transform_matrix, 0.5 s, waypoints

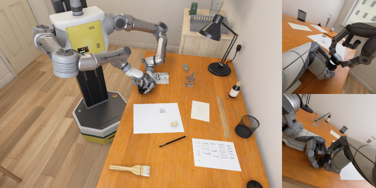R 464 187 66, 9 11 -99, 77 62 15, 33, tips 14 24 134, 26 74 135, 8 74 135, -11 47 60. L 468 197 18, 17 -85 -50, -98 -19 -1, 26, tips 14 -20 134, 16 -76 136, 7 -49 67, -11 -46 60. Camera 1162 -257 801, -60 38 -70, 54 84 -1
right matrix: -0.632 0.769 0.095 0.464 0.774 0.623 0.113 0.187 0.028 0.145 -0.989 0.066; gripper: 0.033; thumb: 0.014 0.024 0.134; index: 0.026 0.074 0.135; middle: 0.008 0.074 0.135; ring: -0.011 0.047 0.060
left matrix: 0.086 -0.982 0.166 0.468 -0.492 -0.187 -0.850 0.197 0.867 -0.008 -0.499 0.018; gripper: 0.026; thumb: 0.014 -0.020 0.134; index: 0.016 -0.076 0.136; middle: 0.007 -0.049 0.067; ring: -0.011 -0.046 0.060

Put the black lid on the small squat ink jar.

right matrix: -0.630 0.771 0.096 0.464 0.776 0.621 0.110 0.188 0.025 0.144 -0.989 0.059; gripper: 0.019; thumb: 0.015 0.042 0.130; index: 0.024 0.063 0.132; middle: 0.008 0.068 0.133
left matrix: 0.098 -0.982 0.161 0.468 -0.492 -0.188 -0.850 0.197 0.865 0.004 -0.502 0.018; gripper: 0.011; thumb: 0.015 -0.037 0.131; index: 0.018 -0.059 0.132
